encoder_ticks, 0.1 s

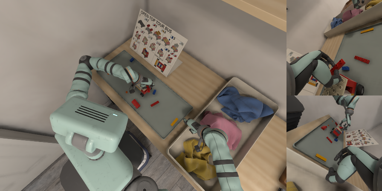R joints 83 86 -69 116 133 -57 -22, 476 -201 118, 1 3 -100, 24 97 3, 15, tips 14 20 90, 14 58 92, 5 37 63. L joints 69 67 -45 129 86 -84 68, 490 132 120, 2 -2 -100, -84 54 -2, 5, tips 15 -26 90, 15 -50 91, 5 -38 53. Torso joints 154. Base. Camera 227 -146 897, 24 31 -92, 72 -69 -4
2993,3032,1264,3365,3562,1397,1794,15,14,20,90,14,58,92,5,37,63,2834,2813,1533,3510,3031,1091,2818,5,15,-26,90,15,-50,91,5,-38,53,154,0,0,2048

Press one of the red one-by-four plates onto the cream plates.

2993,3032,1263,3364,3562,1397,1794,14,14,21,91,14,58,92,5,36,63,2836,2839,1525,3514,3011,1053,2919,0,16,-33,87,16,-44,88,5,-38,52,154,0,0,2048
